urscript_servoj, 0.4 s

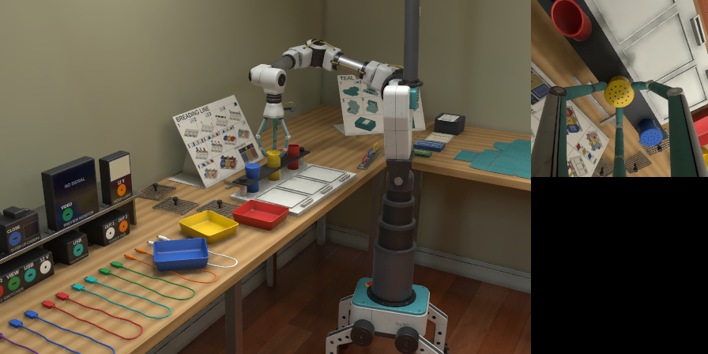R joints 108 17 -102 91 -76 82 150, 485 59 975, 0 0 -100, -19 98 0, 52, tips 0 -34 199, 28 16 199, -27 15 199. Torso joints 327. Base. Camera -186 2384 1794, 27 -89 -35, -96 -29 0
servoj([1.8909, 0.2972, -1.7862, 1.5871, -1.3179, 1.4361, 2.6228])
rq_move(180)
set_thumb([0.000, -0.034, 0.199])
set_index([0.028, 0.016, 0.199])
set_middle([-0.027, 0.015, 0.199])
set_torso([0.327])
set_base([0.000, 0.000, 0.0000])

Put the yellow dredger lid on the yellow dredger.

servoj([1.8809, 0.2954, -1.7919, 1.5895, -1.3270, 1.4265, 2.6271])
rq_move(201)
set_thumb([0.000, -0.019, 0.196])
set_index([0.008, 0.004, 0.193])
set_middle([-0.009, 0.005, 0.194])
